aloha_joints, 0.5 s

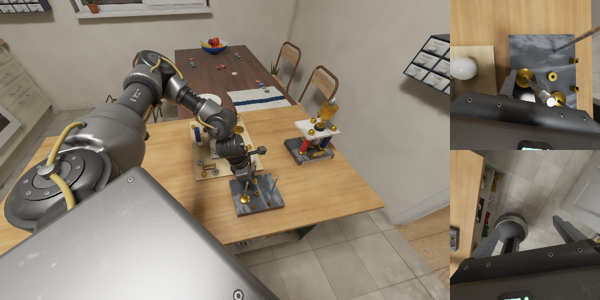R joints 127 39 -128 100 -73 25 145, 527 -352 265, 0 0 -100, 0 -100 0, 110. L joints 91 47 -122 123 -36 -22 -80, 462 212 45, 27 -35 -90, -80 -61 0, 35. Torso joints 757. Base. Head 41 48. Camera 110 51 631, 51 44 -74, 65 -76 0
[1.588, 0.821, -2.130, 2.140, -0.624, -0.389, -1.398, 0.31, 2.222, 0.689, -2.239, 1.751, -1.266, 0.441, 2.534, 1.00, 0.757, 0.000, 0.000, 0.000, 0.711, 0.834]

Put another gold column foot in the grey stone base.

[1.598, 0.823, -2.128, 2.146, -0.632, -0.384, -1.389, 0.41, 2.222, 0.689, -2.239, 1.751, -1.266, 0.441, 2.534, 1.00, 0.757, 0.000, 0.000, 0.000, 0.711, 0.834]
